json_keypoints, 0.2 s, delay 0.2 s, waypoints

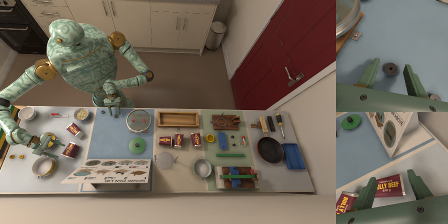R 519 -402 141, 54 45 -71, 65 -76 1, 60. L 421 -19 37, 64 -30 -71, -43 -90 -1, 48. Base. Camera 1009 -11 1139, -32 27 -91, 56 83 5
{"right": {"points": [454.0, -455.8, 226.0, 492.9, -371.2, 140.4, 544.6, -432.0, 141.0]}, "left": {"points": [344.7, 17.1, 122.2, 406.4, -49.4, 36.7, 435.8, 11.5, 37.2]}, "base": [0.0, 0.0, 0.000]}

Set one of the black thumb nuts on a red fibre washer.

{"right": {"points": [454.5, -455.4, 225.9, 493.3, -370.8, 140.3, 545.0, -431.6, 140.9]}, "left": {"points": [348.8, 15.0, 112.8, 412.7, -47.1, 27.3, 437.7, 4.9, 27.8]}, "base": [0.0, -0.4, 0.001]}
